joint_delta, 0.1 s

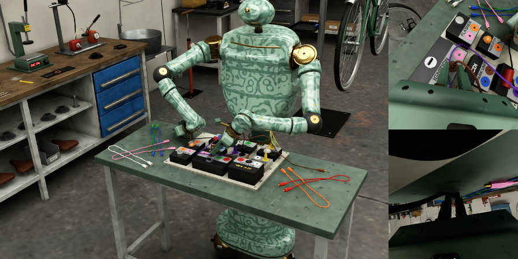R joints 81 31 -130 102 -150 130 147, 293 -333 875, -29 -77 -57, 94 -35 0, 10. L joints 45 24 -57 99 78 -73 5, 466 -8 940, 20 -62 -76, -95 -32 1, 20. Torso joints 396. Base. Camera 1938 888 1877, -75 -50 -43, -54 84 -5

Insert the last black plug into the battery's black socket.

R514509501521502504501490 L508511502521511487517500 B500500500
